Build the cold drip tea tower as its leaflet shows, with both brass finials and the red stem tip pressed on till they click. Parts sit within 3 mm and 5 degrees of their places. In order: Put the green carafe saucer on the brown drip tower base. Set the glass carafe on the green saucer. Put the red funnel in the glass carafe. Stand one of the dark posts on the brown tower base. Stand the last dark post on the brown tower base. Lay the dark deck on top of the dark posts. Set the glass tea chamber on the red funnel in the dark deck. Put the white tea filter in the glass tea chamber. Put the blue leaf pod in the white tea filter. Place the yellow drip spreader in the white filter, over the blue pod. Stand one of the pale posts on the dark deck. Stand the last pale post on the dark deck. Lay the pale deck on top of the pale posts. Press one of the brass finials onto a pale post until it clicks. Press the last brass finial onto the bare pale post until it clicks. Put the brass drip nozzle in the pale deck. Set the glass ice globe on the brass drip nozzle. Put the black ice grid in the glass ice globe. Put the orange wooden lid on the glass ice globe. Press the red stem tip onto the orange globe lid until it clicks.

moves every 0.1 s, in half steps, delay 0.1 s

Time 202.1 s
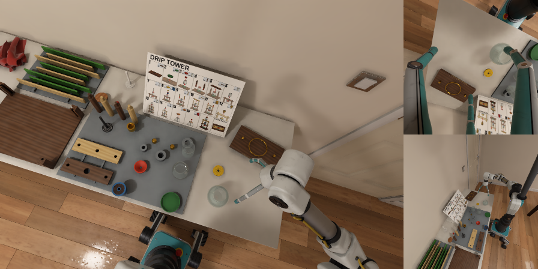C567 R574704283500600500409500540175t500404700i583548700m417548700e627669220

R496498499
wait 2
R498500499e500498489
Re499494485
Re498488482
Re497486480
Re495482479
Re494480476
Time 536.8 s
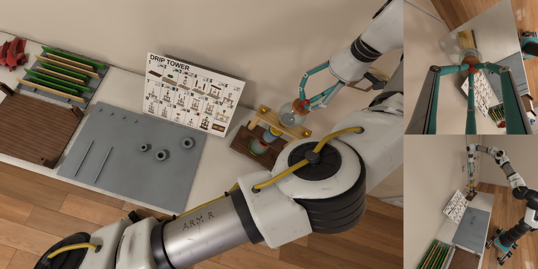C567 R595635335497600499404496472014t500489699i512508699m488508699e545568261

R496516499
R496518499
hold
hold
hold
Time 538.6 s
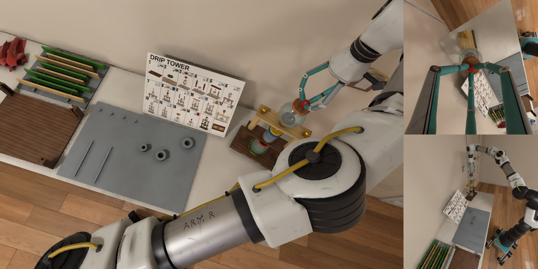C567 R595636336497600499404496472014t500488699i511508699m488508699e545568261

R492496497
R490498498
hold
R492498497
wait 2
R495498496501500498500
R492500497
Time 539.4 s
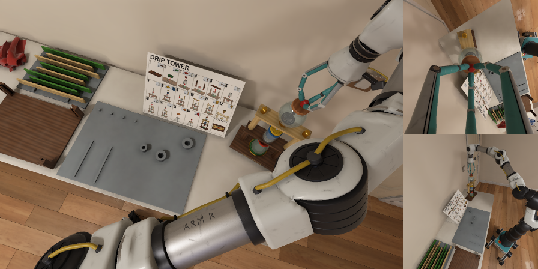C567 R595636336497600499404496472014t500488699i511508699m488508699e545567260

R492504497501500496500
R492506497
R494506498
hold
hold
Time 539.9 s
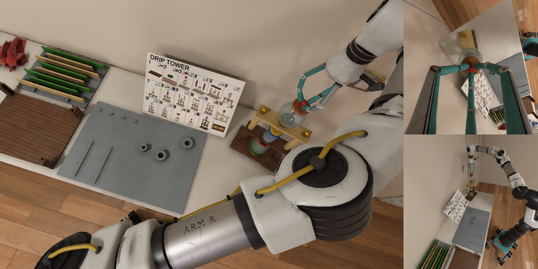C567 R595637335498600499404498472014t500488699i511508699m488508699e546566259

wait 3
R496502499
hold
hold
Rt500510497i480492492m518492493
Rt500503499i493497498m506497498
Rt500499500i501500500m499500500
Rt500499500i501500500m499501500
Rt500498500i501501500m499501500
Rt500498500i501501500m499501500
Rt500493500i505503500m496502500
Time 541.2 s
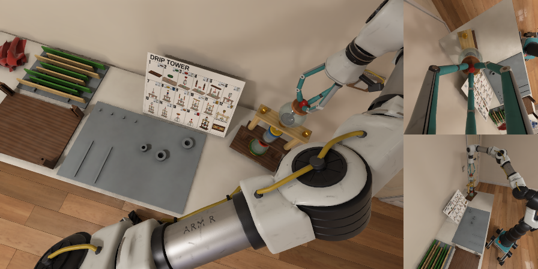C567 R595637335498600499404498472019t500486699i514509699m485509699e546567259

Rt500488500i509505500m491505500
Ri508504500m493503500
hold
R494492498
R494472498
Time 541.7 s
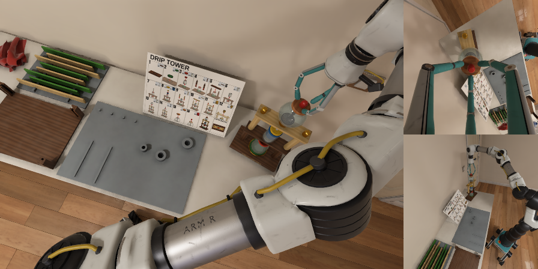C567 R595637335498600499404498472041t500474699i523514699m477513699e546567259

R493450495
R480436484e493490506
R462434469
R431450445
R404468424
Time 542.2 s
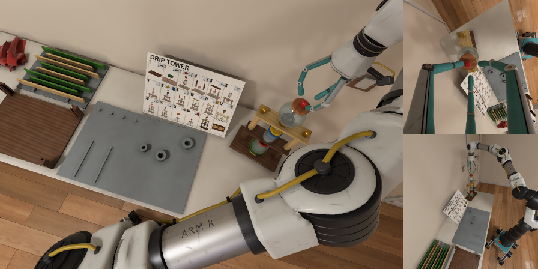C567 R592628333499600499404498472041t500473699i523514699m477513699e545563257

R390486410
R389494410
R404496424
R427498443e505500440
R457498467e511514470
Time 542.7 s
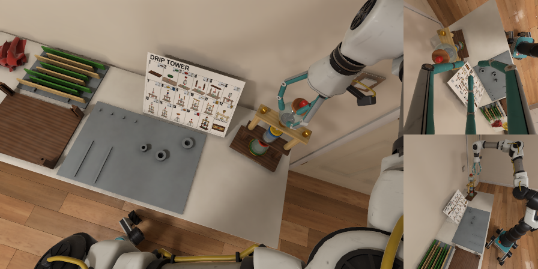C567 R573626318499600500404499472041t500473699i523514699m477513699e543552234

R478500483
hold
hold
R494498500
hold
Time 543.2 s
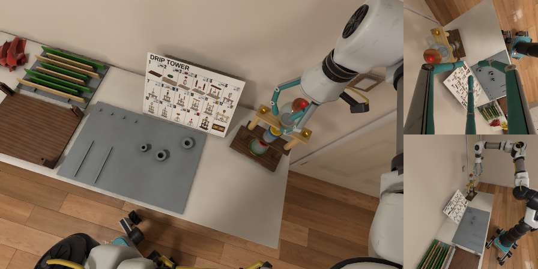C567 R570626315498600499404498472041t500473699i523514699m477513699e544553228

hold
hold
hold
hold
hold
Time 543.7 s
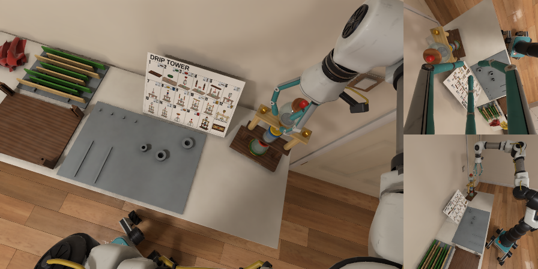C567 R570626315498600499404498472041t500473699i523514699m477513699e544553228

hold
hold
hold
hold
hold
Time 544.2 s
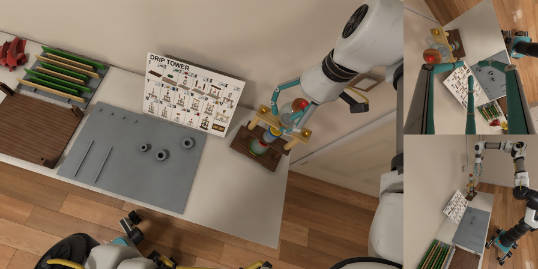C567 R570626315498600499404498472041t500473699i523514699m477513699e544553228

done
